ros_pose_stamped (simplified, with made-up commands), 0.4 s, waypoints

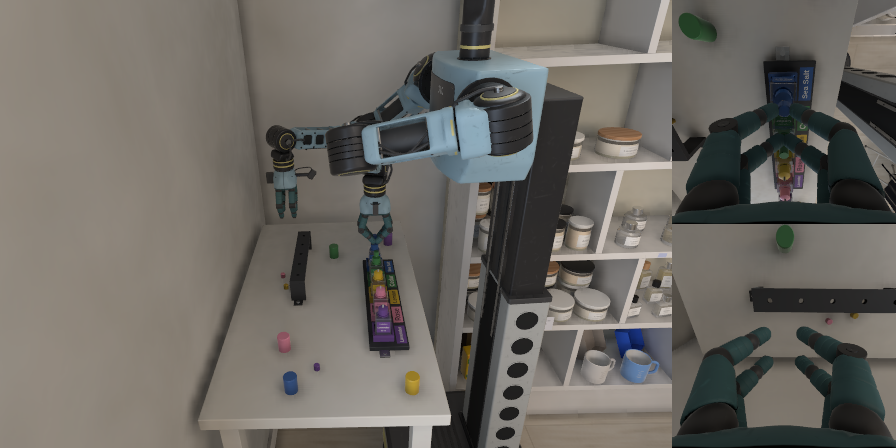R 493 -242 166, 0 0 -100, 3 100 0, 26, tips 18 -21 131, 19 21 131, -19 20 131, -19 -20 131. L 246 -125 124, -1 1 -100, -100 7 1, 8, tips 19 12 130, 19 -12 130, -19 -6 127, -19 6 127. Base. Camera 373 977 741, -1 -89 -46, -100 4 -4
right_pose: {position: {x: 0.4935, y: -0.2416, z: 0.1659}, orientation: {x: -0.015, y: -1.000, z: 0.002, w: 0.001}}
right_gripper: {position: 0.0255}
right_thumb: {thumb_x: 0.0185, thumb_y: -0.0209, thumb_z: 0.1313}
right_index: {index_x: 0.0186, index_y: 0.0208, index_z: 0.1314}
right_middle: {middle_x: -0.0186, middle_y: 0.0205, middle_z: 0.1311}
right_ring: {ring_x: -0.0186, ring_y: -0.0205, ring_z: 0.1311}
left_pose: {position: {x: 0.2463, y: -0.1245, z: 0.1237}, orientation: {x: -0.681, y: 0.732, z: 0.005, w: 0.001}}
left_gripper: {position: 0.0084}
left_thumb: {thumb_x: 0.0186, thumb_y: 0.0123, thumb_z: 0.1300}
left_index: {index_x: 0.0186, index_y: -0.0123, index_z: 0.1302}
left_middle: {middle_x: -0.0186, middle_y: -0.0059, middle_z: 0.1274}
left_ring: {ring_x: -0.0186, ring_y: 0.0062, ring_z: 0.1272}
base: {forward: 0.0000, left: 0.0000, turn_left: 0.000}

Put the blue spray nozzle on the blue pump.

right_gripper: {position: 0.0254}
right_thumb: {thumb_x: 0.0185, thumb_y: -0.0217, thumb_z: 0.1314}
right_index: {index_x: 0.0186, index_y: 0.0205, index_z: 0.1315}
right_middle: {middle_x: -0.0186, middle_y: 0.0209, middle_z: 0.1312}
right_ring: {ring_x: -0.0186, ring_y: -0.0209, ring_z: 0.1312}
left_pose: {position: {x: 0.2467, y: -0.1252, z: 0.1129}, orientation: {x: -0.681, y: 0.732, z: 0.008, w: -0.003}}
left_gripper: {position: 0.0000}
left_thumb: {thumb_x: 0.0186, thumb_y: 0.0039, thumb_z: 0.1269}
left_index: {index_x: 0.0186, index_y: 0.0033, index_z: 0.1234}
left_middle: {middle_x: -0.0186, middle_y: 0.0003, middle_z: 0.1243}
left_ring: {ring_x: -0.0186, ring_y: 0.0009, ring_z: 0.1248}
base: {forward: -0.0002, left: 0.0002, turn_left: 0.000}
